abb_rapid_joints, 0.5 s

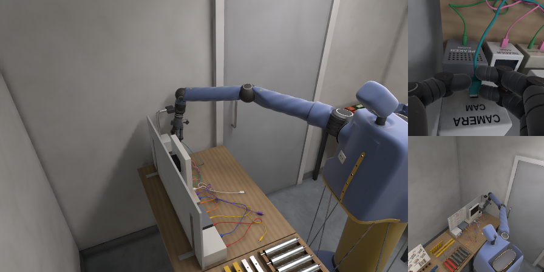R joints 97 49 -110 37 -72 30 -23, 953 -738 203, 23 23 -95, -30 94 16, 7, tips 0 -18 160, 15 8 160, -15 15 161. Torso joints 736. Base. Camera 1003 972 1389, -12 -82 -56, -99 17 -3
MoveAbsJ [97.3,48.6,-110.5,36.9,-72.5,30.2,-23.3], vmax, fine, tool0;
g_MoveTo 7.0;
Set_thumb [0.0,-17.9,159.7];
Set_index [15.2,8.4,160.4];
Set_middle [-15.2,14.8,161.1];
Set_torso [736.3];
Set_base [0.0,0.0,0.0];

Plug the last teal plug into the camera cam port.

MoveAbsJ [97.5,45.8,-114.6,33.0,-71.3,34.2,-23.4], vmax, fine, tool0;
g_MoveTo 0.0;
Set_thumb [0.0,-0.2,149.2];
Set_index [15.2,-5.5,153.0];
Set_middle [-15.2,-0.4,152.8];
